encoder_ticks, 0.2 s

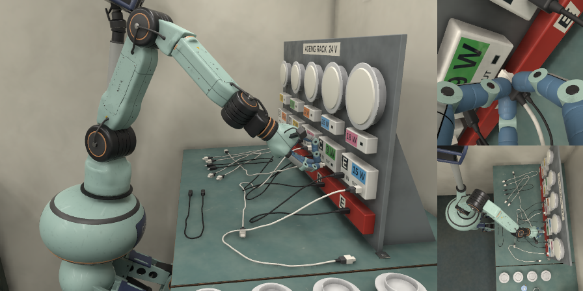R joints 33 12 112 -84 -29 -113, 552 -229 943, 79 0 -61, -61 0 -79, 6, tips 0 -7 142, 12 4 144, -12 4 144. Torso joints 128. Base. Camera 247 -1053 1252, 6 96 -29, 100 -7 -4
2422,2180,3319,1094,1713,764,6,0,-7,142,12,4,144,-12,4,144,128,0,0,2048

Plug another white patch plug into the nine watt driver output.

2419,2196,3300,1094,1716,765,2,0,-7,143,-10,0,131,10,1,131,128,0,0,2048
